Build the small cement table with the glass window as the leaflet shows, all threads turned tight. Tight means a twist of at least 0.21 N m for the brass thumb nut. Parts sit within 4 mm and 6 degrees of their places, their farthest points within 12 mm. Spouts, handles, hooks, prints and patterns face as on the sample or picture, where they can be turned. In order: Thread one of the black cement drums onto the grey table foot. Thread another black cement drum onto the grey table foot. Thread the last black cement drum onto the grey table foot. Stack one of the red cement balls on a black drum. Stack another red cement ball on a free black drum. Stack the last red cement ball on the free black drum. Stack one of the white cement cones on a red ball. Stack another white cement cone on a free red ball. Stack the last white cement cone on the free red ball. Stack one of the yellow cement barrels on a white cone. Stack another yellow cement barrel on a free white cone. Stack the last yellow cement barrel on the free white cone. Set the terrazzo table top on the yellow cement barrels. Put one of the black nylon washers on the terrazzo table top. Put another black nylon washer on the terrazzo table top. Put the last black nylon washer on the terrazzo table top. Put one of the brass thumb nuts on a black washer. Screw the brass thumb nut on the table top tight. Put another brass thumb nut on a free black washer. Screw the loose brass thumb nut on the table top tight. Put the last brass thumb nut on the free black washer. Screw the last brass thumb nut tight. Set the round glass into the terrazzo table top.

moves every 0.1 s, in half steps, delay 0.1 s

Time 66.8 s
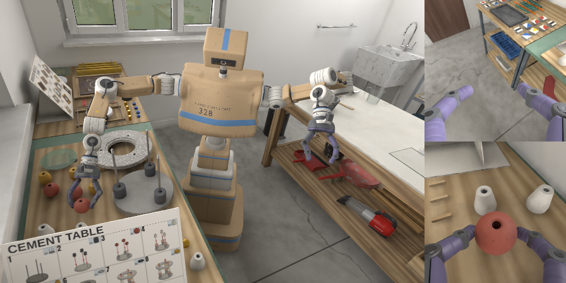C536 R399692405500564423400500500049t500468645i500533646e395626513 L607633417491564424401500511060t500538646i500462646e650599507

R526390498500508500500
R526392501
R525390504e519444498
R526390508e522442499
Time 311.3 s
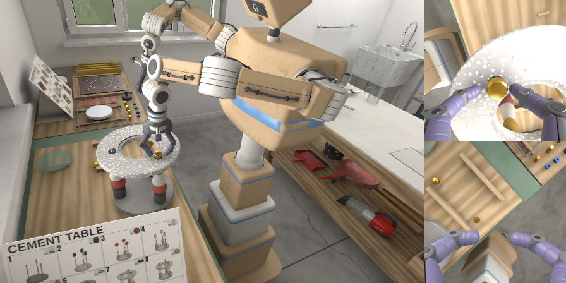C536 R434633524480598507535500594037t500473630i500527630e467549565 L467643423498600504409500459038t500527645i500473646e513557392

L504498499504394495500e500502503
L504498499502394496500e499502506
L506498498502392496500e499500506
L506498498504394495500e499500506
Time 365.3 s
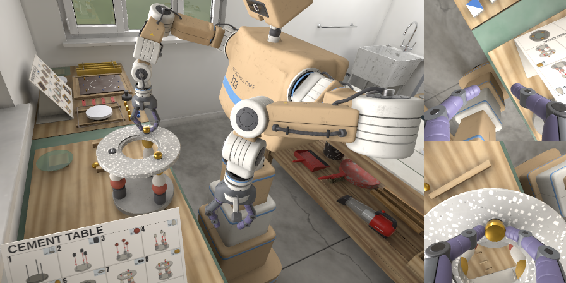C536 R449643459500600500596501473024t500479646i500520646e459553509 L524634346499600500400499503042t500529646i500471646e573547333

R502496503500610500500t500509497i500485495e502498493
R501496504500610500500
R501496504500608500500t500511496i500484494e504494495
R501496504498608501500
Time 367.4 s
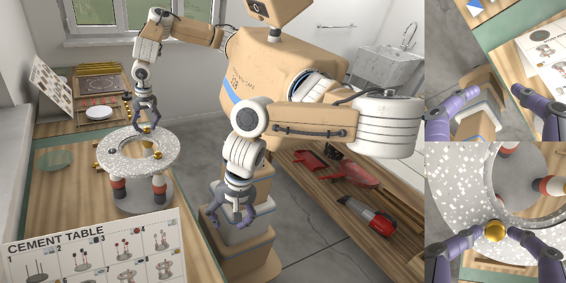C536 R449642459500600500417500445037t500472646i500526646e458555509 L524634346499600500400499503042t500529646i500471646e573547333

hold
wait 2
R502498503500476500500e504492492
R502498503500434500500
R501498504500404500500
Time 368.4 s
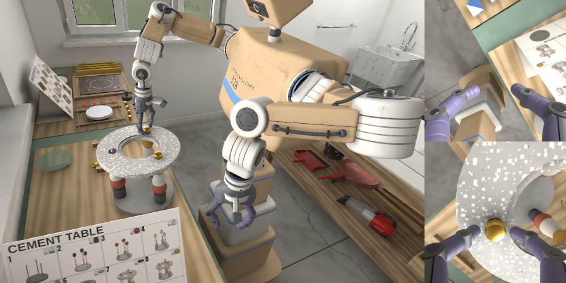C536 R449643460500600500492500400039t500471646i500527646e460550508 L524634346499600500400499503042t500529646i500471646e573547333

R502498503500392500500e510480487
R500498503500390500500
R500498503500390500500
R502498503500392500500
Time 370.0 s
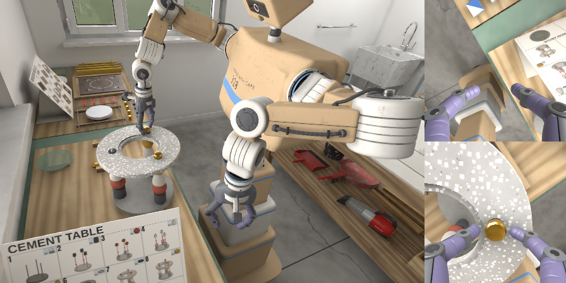C536 R449643460500600501506499600039t500471646i500528646e463544506 L524634346499600500400499503042t500529646i500471646e573547333

R502498503500392500500
R501498502500392500500e499504496
R502498503500390500500
R501498504500390500500
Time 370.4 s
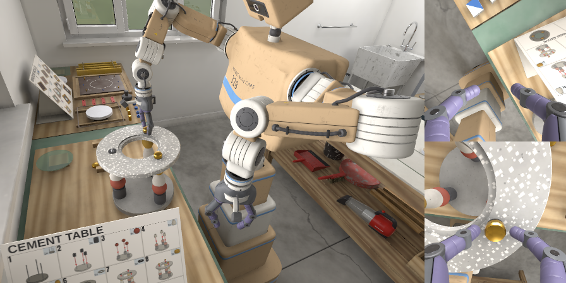C536 R449643459500600501433499575039t500471646i500528646e463544506 L524634346499600500400499503042t500529646i500471646e573547333

R502496503500390500500
R502498503500414500500
R501498502500458500500
hold
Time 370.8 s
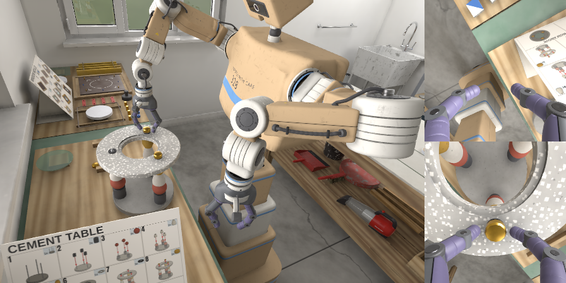C536 R449643460499600501401499517039t500471646i500528646e465541504 L524634346499600500400499503042t500529646i500471646e573547333

hold
hold
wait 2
R502498506
hold
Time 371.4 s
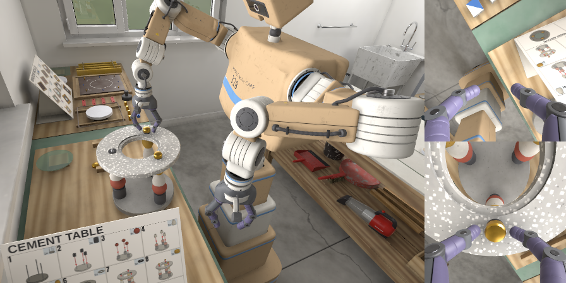C536 R449643460499600501401499515039t500471646i500528646e465541505 L524634346499600500400499503042t500529646i500471646e573547333

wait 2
Rt500504500i500495500
hold
Rt500504500
Rt500504500i500496500
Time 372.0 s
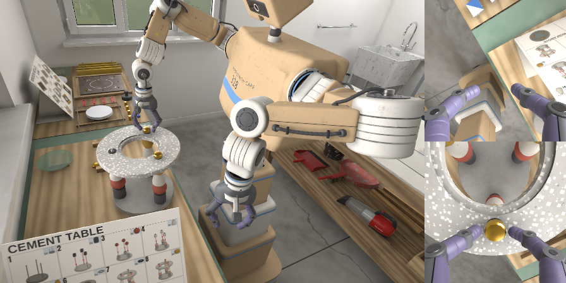C536 R449643460499600501401499515032t500475646i500524646e465541505 L524634346499600500400499503042t500529646i500471646e573547333

Rt500504500i500496500
Rt500502500i500499500
Rt500505498i500491497
Rt500512496i500481493
Rt500518493i500473488
Rt500516494i500475490
Rt500517494
Rt500515494i500477491
R502498503500524500500t500515495i500478492
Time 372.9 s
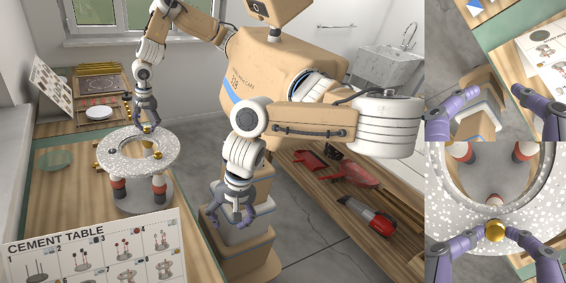C536 R449643460499600501401499515023t500480645i500520646e465541505 L524634346499600500400499503042t500529646i500471646e573547333

R501498504500566500500t500514495i500479492
R501498504499596498500t500513495i500480492
R501498504498606501500
R501498504498606501500t500512496i500482493
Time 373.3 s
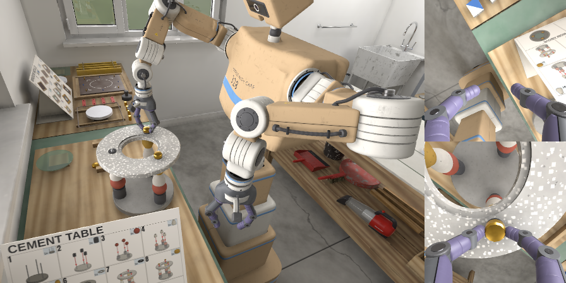C536 R449643460500600500421500561024t500479645i500519646e462545507 L524634346499600500400499503042t500529646i500471646e573547333

R501498504500608500500
R501498504500610500500
R500498503500610500500i500483494
R501498504500610500500
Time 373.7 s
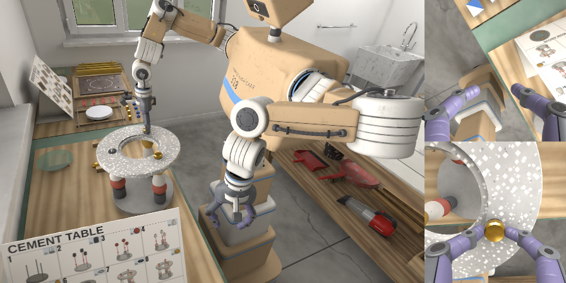C536 R449643460500600500488500599024t500479646i500519646e460550508 L524634346499600500400499503042t500529646i500471646e573547333

R501498504501606502500
R501498504501610502500
R501498504498608501500e499506498
R501498504498608501500
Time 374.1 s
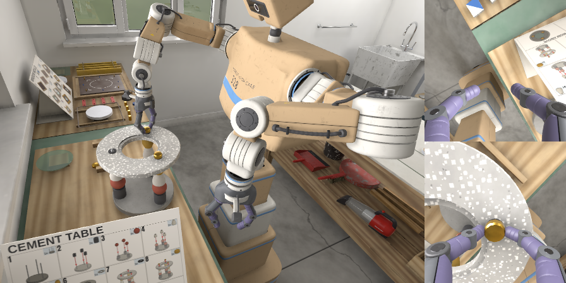C536 R449643460500600501561500579024t500479646i500519646e459553509 L524634346499600500400499503042t500529646i500471646e573547333

R501496504500608500500e502498493
R501496504500608500500t500511496i500484494
R501498504500608500500e504494495
R501498504500610500500
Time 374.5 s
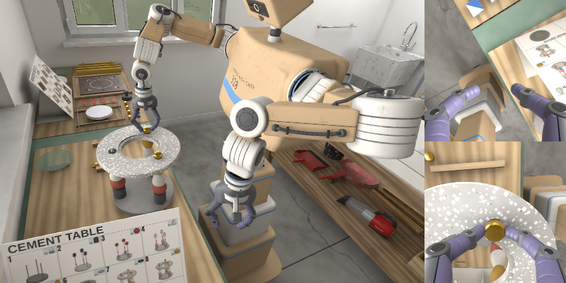C536 R449643459500600500599500512024t500479646i500520646e459553509 L524634346499600500400499503042t500529646i500471646e573547333

R501496504500608500500e502498493
R502496506500610500500
R502496506501608502500e501502494
R502498506500608500500e502498493
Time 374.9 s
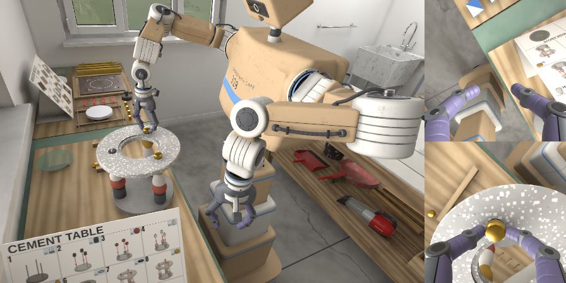C536 R449643460500600500578500438024t500479646i500520646e459553509 L524634346499600500400499503042t500529646i500471646e573547333

R502496506500610500500e502498496
R502496506500608500500e502498496
R502498506500608500500e502498493
R504496505501606502500
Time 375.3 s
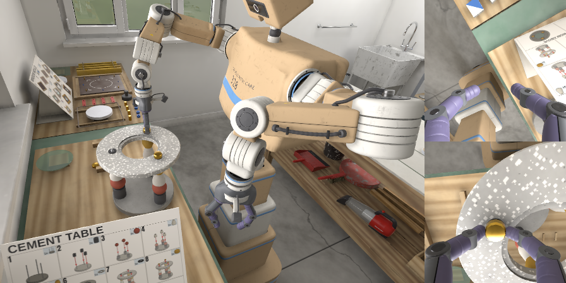C536 R449643460500600500511500401024t500480645i500520646e459553509 L524634346499600500400499503042t500529646i500471646e573547333

R502496503501608502500t500511496i500482493e501502494
R501496504498608501500e502498496
R502496503498608501500
R502496503500586500500
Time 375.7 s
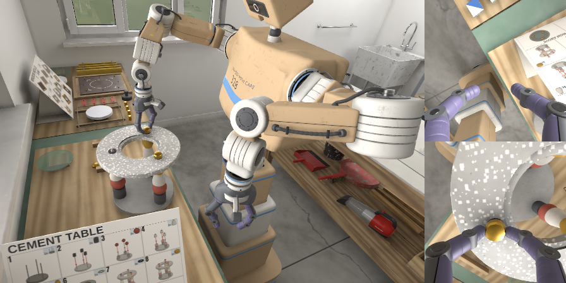C536 R449643460499600500437500422024t500480645i500520646e459554509 L524634346499600500400499503042t500529646i500471646e573547333

R502496503500544500500
hold
hold
hold
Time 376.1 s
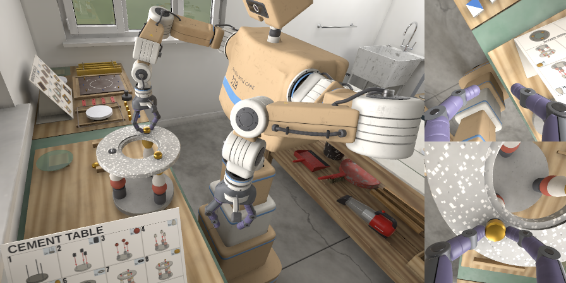C536 R449643460499600501418500443024t500480645i500520646e458555509 L524634346499600500400499503042t500529646i500471646e573547333

hold
hold
R502494503
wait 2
Rt500509497i500486495
Rt500503499i500495499
Rt500499500i500501500
Rt500497500i500503500
Rt500495500i500505500
Rt500494500i500505500
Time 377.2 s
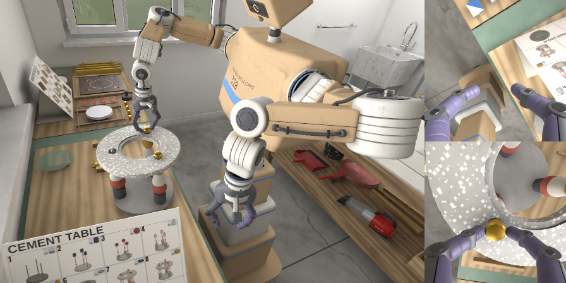C536 R449643460499600501418500443029t500477646i500523647e458554509 L524634346499600500400499503042t500529646i500471646e573547333

Rt500496500
hold
hold
hold
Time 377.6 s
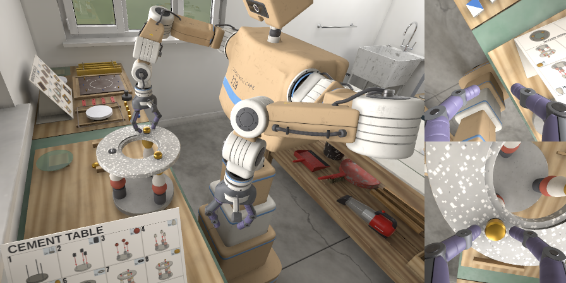C536 R449643460500600501418500443038t500472646i500527647e458554509 L524634346499600500400499503042t500529646i500471646e573547333

R501498504500494500500
R501498504500456500500e504490495
R502496503500416500500
R502496503500396500500
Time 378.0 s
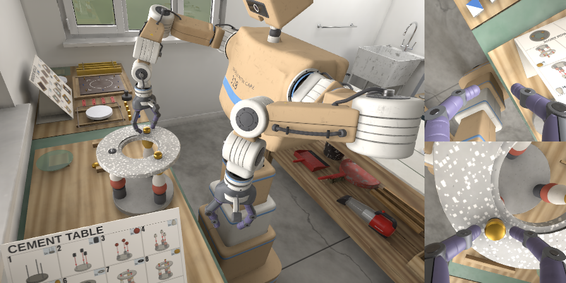C536 R449642460499600501439500421038t500472646i500527647e459552509 L524634346499600500400499503042t500529646i500471646e573547333

R502498503500392500500e508480491
R502498503500394500500
R502498503502392499500
R501498504502392499500
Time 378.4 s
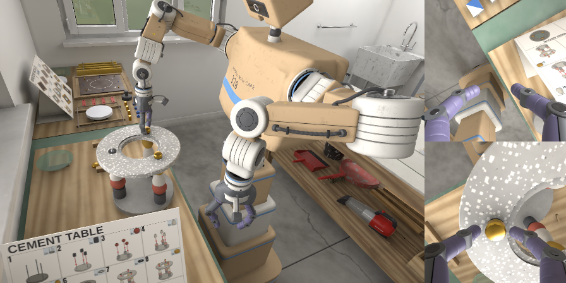C536 R449643460499600501513501401038t500472646i500527647e461548508 L524634346499600500400499503042t500529646i500471646e573547333

R501496504499392498500e510480490
R502498503499392498500
R502496503500392500500e507492492
R502498503500392500500
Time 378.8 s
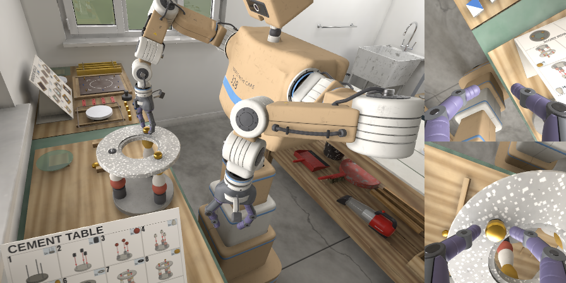C536 R449642460500600501580500440038t500472646i500527647e462545507 L524634346499600500400499503042t500529646i500471646e573547333

R502498503500392500500e501502494
R502498503500392500500
R501498504500392500500e499504496
R501496504500390500500e497508500
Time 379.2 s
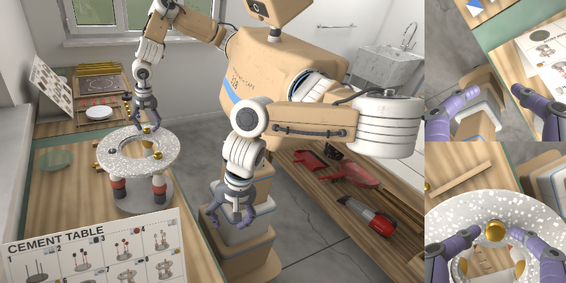C536 R449642460500600501599500514038t500472646i500527647e463544506 L524634346499600500400499503042t500529646i500471646e573547333

R502498503500392500500
R502498503500392500500e501502494
R501498502500394500500
R501498502500392500500e499506496
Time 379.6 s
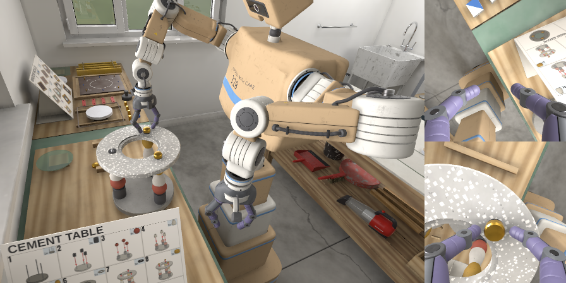C536 R449643460500600501561500579038t500472646i500527647e463544506 L524634346499600500400499503042t500529646i500471646e573547333

R502496503500388500500
R501498504500390500500e497506500
R501498504500392500500
R502498503500392500500e499504496
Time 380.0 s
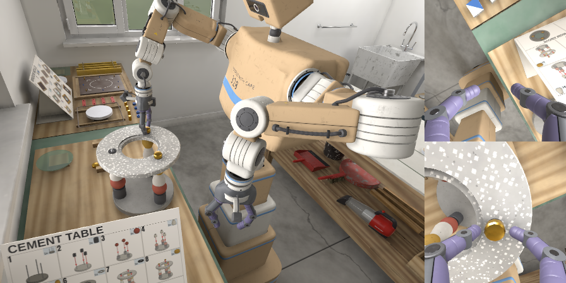C536 R449643460500600501485499599038t500472646i500527647e463544506 L524634346499600500400499503042t500529646i500471646e573547333

R502496503500390500500e499506498
R502498503500390500500
R501498504500390500500e501502494
R502498503500392500500
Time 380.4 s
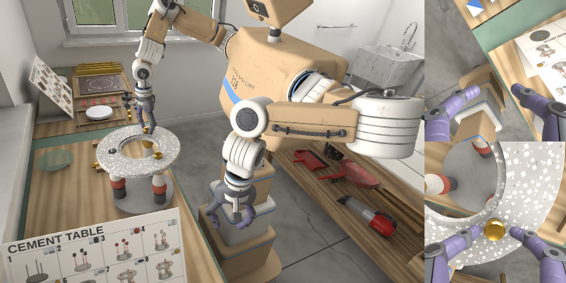C536 R449642460499600500419499558038t500472646i500527647e463544506 L524634346499600500400499503042t500529646i500471646e573547333

R502498503502400499500
R501498504500436500500
R500496503
hold
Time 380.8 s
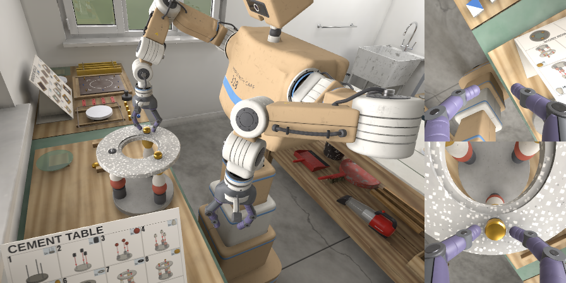C536 R449642460499600500401499514038t500472646i500527647e464542506 L524634346499600500400499503042t500529646i500471646e573547333

hold
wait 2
R502500503
hold
hold
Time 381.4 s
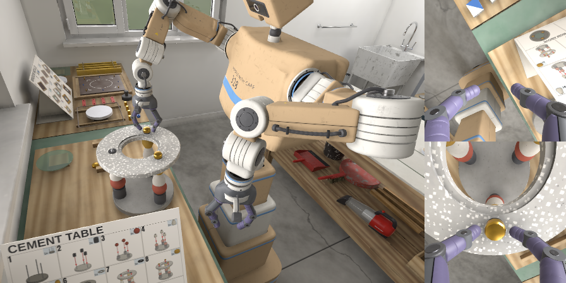C536 R449643460499600500401499514038t500472646i500527647e464542506 L524634346499600500400499503042t500529646i500471646e573547333

hold
R501500502t500504500i500495500
hold
Rt500504500i500495500
R501498504500506500500t500504500i500495500
R501498504500544500500t500502500i500499500
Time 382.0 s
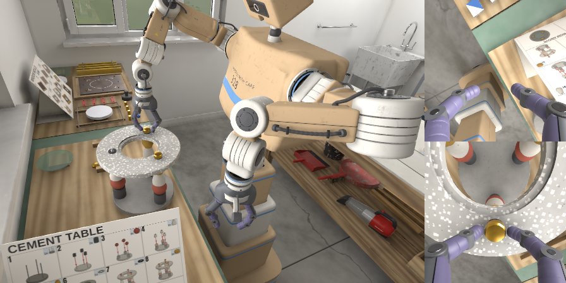C536 R449643460499600500401499515029t500476646i500522647e464543505 L524634346499600500400499503042t500529646i500471646e573547333

R502498503500584500500t500506498i500490497
R501498504500604500500t500514495i500479492
R501498504500608500500t500519493i500472488
R502498503498610501500t500517493i500475489
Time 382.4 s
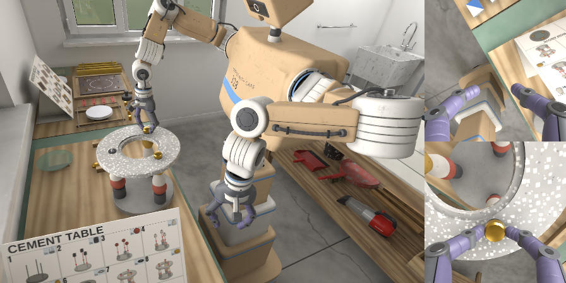C536 R449643460500600501426500568024t500479645i500519646e461547507 L524634346499600500400499503042t500529646i500471646e573547333

R502498503498608501500t500517494i500477490
R502498503500606500500t500515495i500479492
R501496504500610500500t500514495i500480492
R500496503500610500500t500513496i500481493
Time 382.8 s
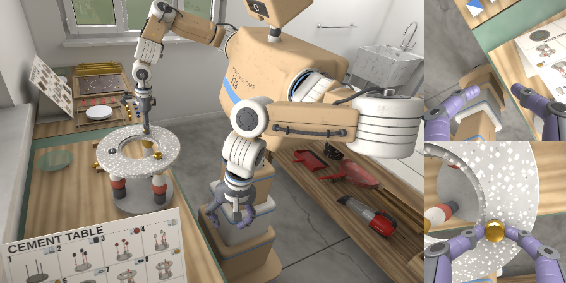C536 R449643460500600500496500600024t500479645i500519646e459551509 L524634346499600500400499503042t500529646i500471646e573547333

R501498504500608500500i500482493e498514497
R501496504500606500500t500512496i500483494
R501496504501608502500e502498496
R501498504501608502500t500511496i500484494
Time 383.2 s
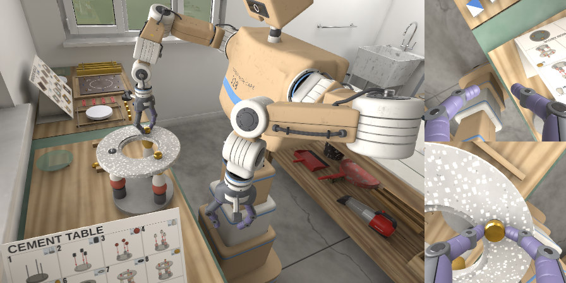C536 R449643460500600500576500565024t500479646i500519646e459553509 L524634346499600500400499503042t500529646i500471646e573547333

R501498504500608500500i500485494e502498493
R501498504498608501500t500510497i500485495
R501496504498610501500e502496496
R501496504500608500500
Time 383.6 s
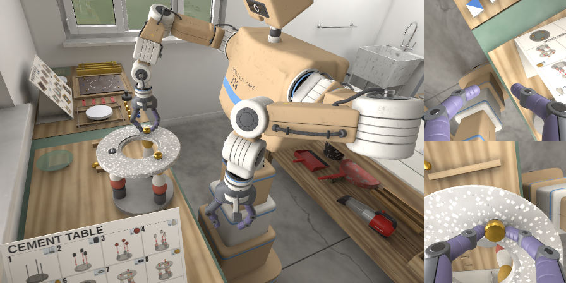C536 R449643460500600500600500502024t500479646i500520646e459553509 L524634346499600500400499503042t500529646i500471646e573547333

R501498504500610500500e502496493
R501498504500610500500t500509497i500486495
R502496506500608500500t500508497e502498493
R502498506500608500500i500487495e504496495
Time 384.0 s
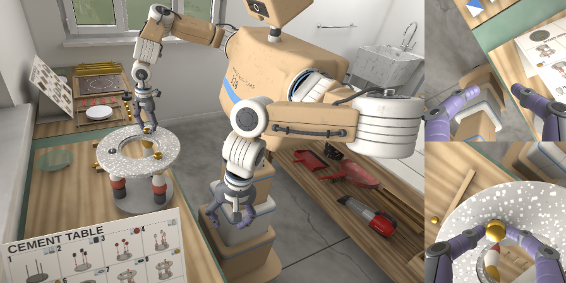C536 R449643460500600500571500429024t500479646i500520647e459553509 L524634346499600500400499503042t500529646i500471646e573547333

R501498504500608500500i500487496e504494495
R501496504500610500500t500507498
R502496503501608502500t500508497i500485495e499506496
R502498503501608502500i500484494e502498493
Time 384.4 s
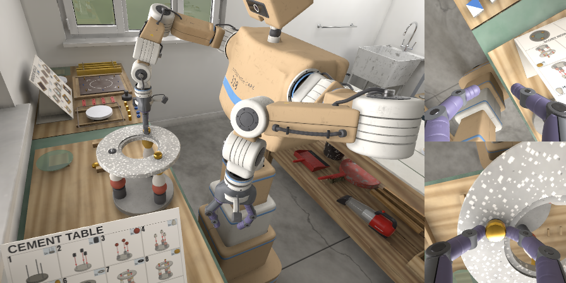C536 R449643460500600500500500400025t500479646i500521647e459554509 L524634346499600500400499503042t500529646i500471646e573547333

R502496503498608501500i500485495
R501496504498610501500e500502497
R502496506500604500500
R502496503500566500500
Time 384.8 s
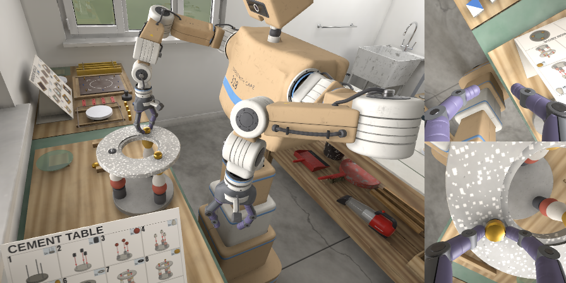C536 R449643460500600500429500429024t500479646i500520646e459554509 L524634346499600500400499503042t500529646i500471646e573547333

R502496503500524500500
hold
hold
Rt500507498i500488496
